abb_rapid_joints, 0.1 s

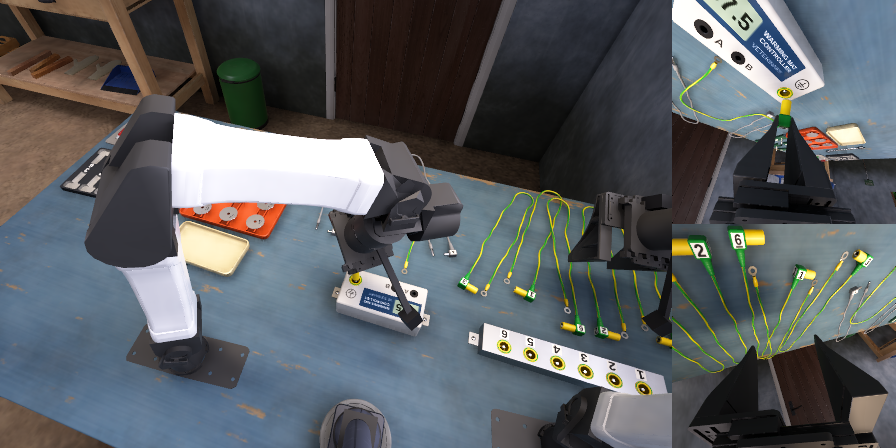R joints -20 -11 119 51 64 -23, 332 -338 113, 46 29 -84, -19 95 23, 75. L joints 63 10 98 76 118 99, 236 47 99, 39 28 -88, -57 82 1, 15. Camera -69 17 607, 60 13 -79, 23 -97 1
T_ROB_R: MoveAbsJ [-20.1,-11.1,118.7,51.2,64.5,-23.0], vmax, fine, tool0;
T_ROB_R: g_MoveTo 75.0;
T_ROB_L: MoveAbsJ [63.0,10.4,98.1,76.3,118.3,99.0], vmax, fine, tool0;
T_ROB_L: g_MoveTo 15.0;

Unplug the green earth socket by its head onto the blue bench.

T_ROB_L: MoveAbsJ [62.9,10.0,98.4,76.0,118.2,98.5], vmax, fine, tool0;
T_ROB_L: g_MoveTo 5.0;
